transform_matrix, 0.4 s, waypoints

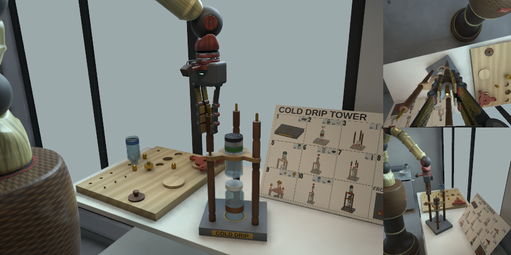R 508 -299 1137, 0 0 -100, -8 100 0, 20. Base. Camera -122 -916 1403, 64 71 -29, 73 -68 -4
matrix: -0.996 -0.085 0.002 0.508 -0.085 0.996 0.004 -0.299 -0.002 0.004 -1.000 1.137; gripper: 0.020
base: 0.000 0.000 0.000

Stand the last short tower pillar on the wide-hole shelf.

matrix: -0.996 -0.085 0.003 0.508 -0.085 0.996 0.002 -0.298 -0.003 0.002 -1.000 1.121; gripper: 0.010
